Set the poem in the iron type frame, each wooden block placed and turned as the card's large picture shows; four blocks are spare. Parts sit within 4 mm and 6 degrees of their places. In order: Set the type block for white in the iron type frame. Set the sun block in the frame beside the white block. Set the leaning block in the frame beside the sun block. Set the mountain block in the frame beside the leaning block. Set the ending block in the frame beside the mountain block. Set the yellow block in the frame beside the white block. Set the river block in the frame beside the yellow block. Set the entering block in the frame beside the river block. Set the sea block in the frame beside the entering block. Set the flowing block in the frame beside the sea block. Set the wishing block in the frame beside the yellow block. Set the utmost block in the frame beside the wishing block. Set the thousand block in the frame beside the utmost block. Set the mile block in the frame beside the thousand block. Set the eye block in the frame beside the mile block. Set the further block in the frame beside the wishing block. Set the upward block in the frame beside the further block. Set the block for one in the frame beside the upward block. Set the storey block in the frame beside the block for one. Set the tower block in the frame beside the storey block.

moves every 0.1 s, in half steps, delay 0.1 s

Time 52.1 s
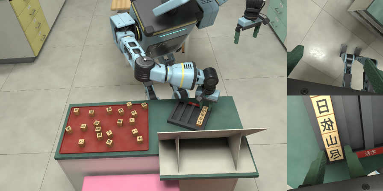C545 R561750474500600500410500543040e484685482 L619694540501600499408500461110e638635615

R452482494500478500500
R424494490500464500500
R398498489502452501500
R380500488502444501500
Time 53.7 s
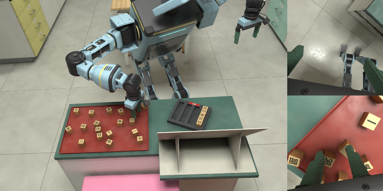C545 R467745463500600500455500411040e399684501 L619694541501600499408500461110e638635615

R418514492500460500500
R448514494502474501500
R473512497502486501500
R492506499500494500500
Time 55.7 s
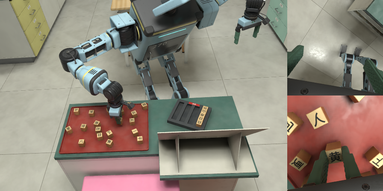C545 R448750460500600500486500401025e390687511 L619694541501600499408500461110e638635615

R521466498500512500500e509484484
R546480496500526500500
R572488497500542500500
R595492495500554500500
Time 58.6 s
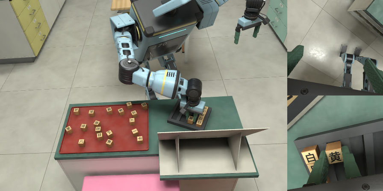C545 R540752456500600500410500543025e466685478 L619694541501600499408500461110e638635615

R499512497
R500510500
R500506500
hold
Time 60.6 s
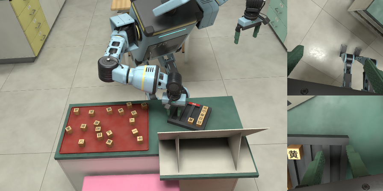C545 R515745462500600499401500516040e443680479 L619694541501600499408500461110e638635615

R387500528502464501500
R386500530502464501500
R388502530502462501500
R391504528502464501500
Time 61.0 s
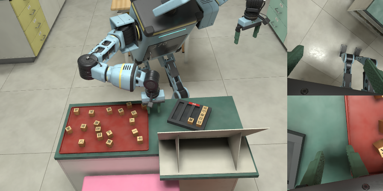C545 R490745468500600499401500488040e419681487 L619694541501600499408500461110e638635615

R398508526502466501500
R412512524502470501500
R435516517502478501500
R461516509500488500500
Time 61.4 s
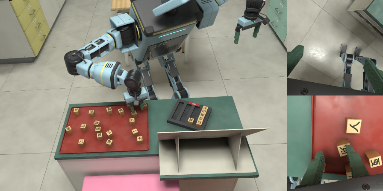C545 R469747473500600500406500465040e399684500 L619694541501600499408500461110e638635615

R481510503500494500500
hold
R500500500
hold
R502502501
R502520501
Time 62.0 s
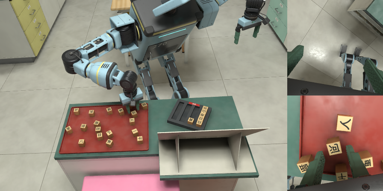C545 R466749474500600500408500461040e395685505 L619694541501600499408500461110e638635615

R502540501e505502494
R501538498
R501522498500500500460
R500510500
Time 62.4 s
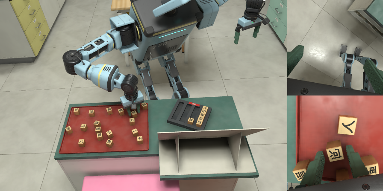C545 R466755474500600500408500461040e396686503 L619694541501600499408500461110e638635615

hold
R500500500
R500498500
R500482500
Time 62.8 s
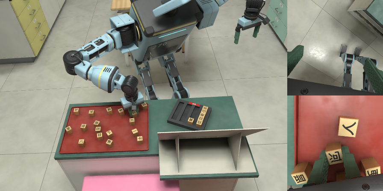C545 R466756474500600500408500461025e396686503 L619694541501600499408500461110e638635615

R500464500
R500450500
R502448501
R510456498500494500500
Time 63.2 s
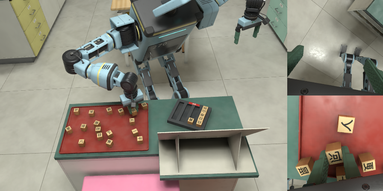C545 R466750474500600500408500461025e396685504 L619694541501600499408500461110e638635615

R520470496500484500500
R538480493500466500500
R557488491500450500500
R574496487500438500500e561482448
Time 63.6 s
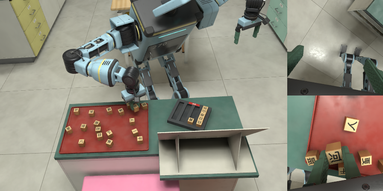C545 R471742473500600500414500449025e399683501 L619694541501600499408500461110e638635615

R585498488501430498500
R587498487501426498500
R589502488500424500500
R587502487500424500500
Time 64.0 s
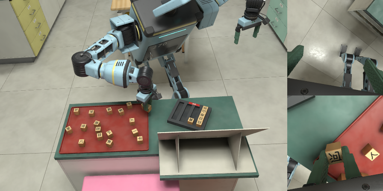C545 R488741471500600500450500413025e413680490 L619694541501600499408500461110e638635615

R588500485501424498500
R588500485501424498500e584494470
R587500487499424497500e586492475
R587498487498424499500
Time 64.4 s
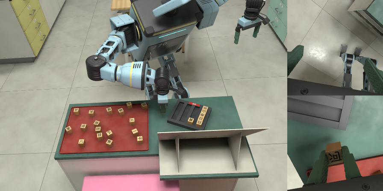C545 R507742468500600501505501400025e432680482 L619694541501600499408500461110e638635615

R587500487500424500500
R587500487501424498500
R585502486501426498500
R580504488498432499500
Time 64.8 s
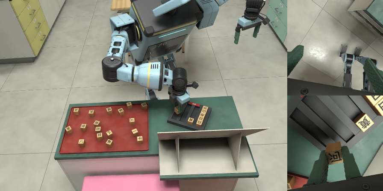C545 R526742465500600501559501419025e450680478 L619694541501600499408500461110e638635615

R569508489498440499500
R550512492500456500500
R528518495500474500500
R512530499500488500500
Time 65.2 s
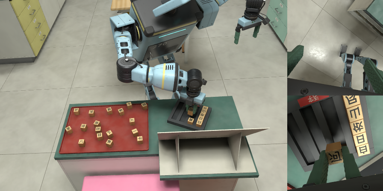C545 R541743463499600500587501451025e466682478 L619694541501600499408500461110e638635615

R504542500
R500532500
R498512499498500499500
hold
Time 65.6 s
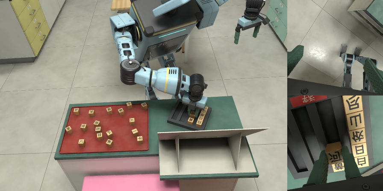C545 R543750462499600500590501456025e468686478 L619694540501600499408500461110e638635615

hold
R500500500
R499502497
R498504495
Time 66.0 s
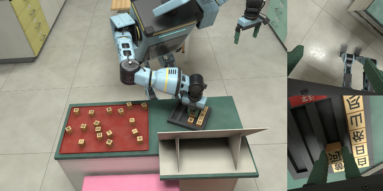C545 R543750462500600499590500456025e468686478 L619694541501600499408500461110e638635615

R498508495
R497510497
R499512497
R499512497
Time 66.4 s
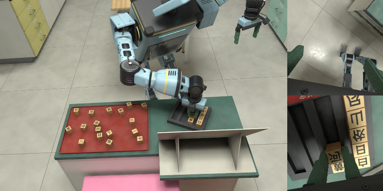C545 R542752461500600500590500456025e468687478 L619694541501600499408500461110e638635615

R498512499
R500508500
hold
R500500500
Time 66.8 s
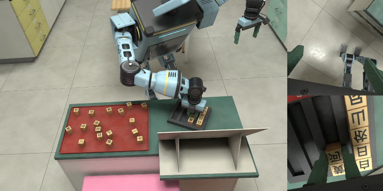C545 R542754461500600499590500456025e468688478 L619694541501600499408500461110e638635615

hold
R500500500500500500510
R500500500500500500508
hold
R500482500e503484499
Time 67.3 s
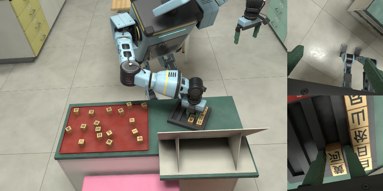C545 R542754461500600499590500456033e468688478 L619694541501600499408500461110e638635615

R500458500500500500507
R491452500500502500500
R478464499500508500500
R454480499500518500500
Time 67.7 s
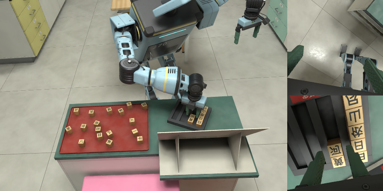C545 R542748461500600499590500456040e466684478 L619694541501600499408500461110e638635615

R428494500500528500500
R401500501502538501500
R387500502502544501500
R381500501500546500500e390492516
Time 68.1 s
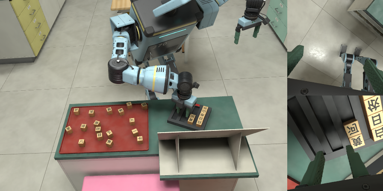C545 R527745461500600500579500439040e452682478 L619694541501600499408500461110e638635615

R380500503500546500500
R381500501500546500500
R379500500502546501500
R381502501502546501500
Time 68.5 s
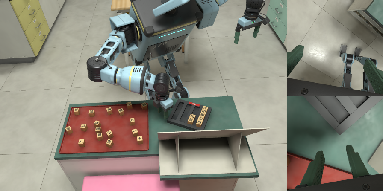C545 R501745461500600499554499416040e427682483 L619694541501600499408500461110e638635615

R380504503500546500500
R389510503500542500500
R403512502502538501500e430502552
R428514500502528501500
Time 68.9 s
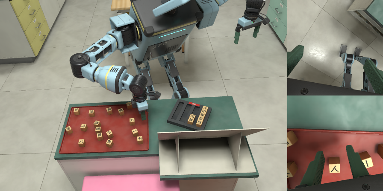C545 R476746461501600500522499403040e406684495 L619694541501600499408500461110e638635615

R454514499499518502500
R478512501
R493506501500502500500
hold
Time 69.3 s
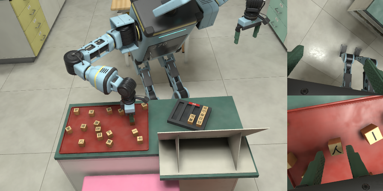C545 R464749462500600500507500400040e398685501 L619694541501600499408500461110e638635615

hold
R499522497
R499542497
R498538499
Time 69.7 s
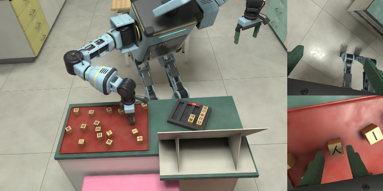C545 R464751461500600500507500400040e398685501 L619694541501600499408500461110e638635615

R500520500500500500460
R501508498
hold
hold
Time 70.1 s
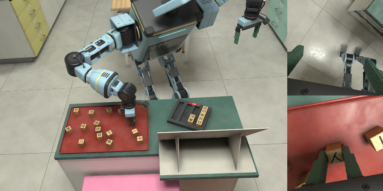C545 R464756461500600500507500400026e399687501 L619694541501600499408500461110e638635615

R500498500
R500482500
R500462500
R500450500
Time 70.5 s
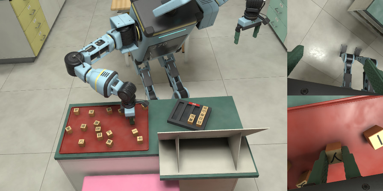C545 R464754461500600500507500400025e399686501 L619694540501600499408500461110e638635615

R502448501
R511456500502508501500
R526468501502520501500
R551482503499536502500e530484472
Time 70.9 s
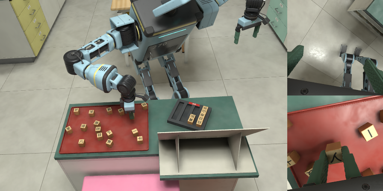C545 R466744461500600501503501400025e398684501 L619694541501600499408500461110e638635615

R573490504499552502500
R592494506499566502500
R601498509498576499500
R608500509498580499500
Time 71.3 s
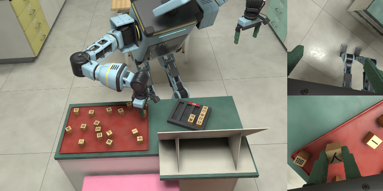C545 R482741463499600500462500408025e409681493 L619694541501600499408500461110e638635615

R608500509498578499500e593488454
R609500507500580500500e592486461
R609500507498580499500 Le497496501
R606502508497580501500
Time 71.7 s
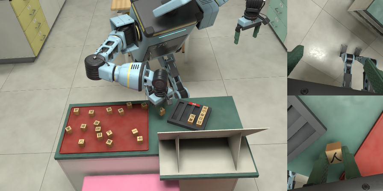C545 R506742465500600501416500445025e428679483 L619694541501600499408500461110e638636615

R606500508498580499500
R608502509500580500500
R606500508500578500500
R597502509498572499500
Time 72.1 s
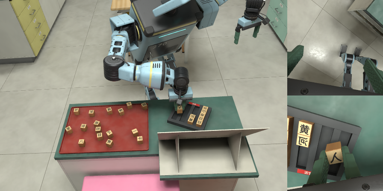C545 R529742467499600501400499501025e450679478 L619694541501600499408500461110e638635615

R583508507498562499500
R557512504498544499500
R534518502498528499500
R515532500
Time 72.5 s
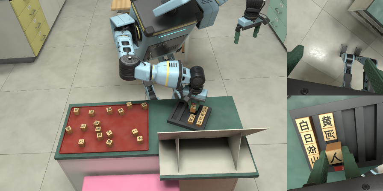C545 R545744468500600500408500540025e468680479 L619694541501600499408500461110e638635615

R504542502
R498530499500500500500
R498510499
hold
